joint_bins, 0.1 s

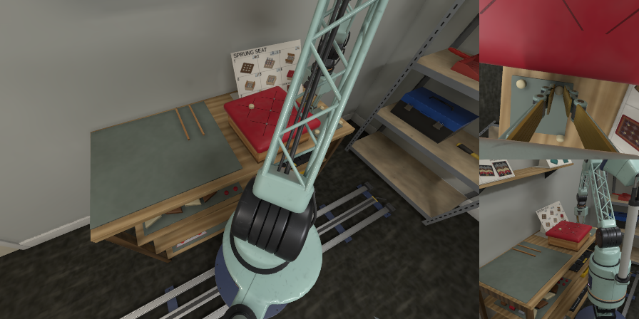R joints 82 38 115 0 27 -143, 125 -682 46, 0 0 -100, 87 -49 0, 25. Torso joints 107. Base. Head -58 54. Camera 19 147 687, 31 -50 -81, -85 -53 0

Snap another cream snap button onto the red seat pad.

128 122 126 128 136 128 22 128 128 128 128 128 128
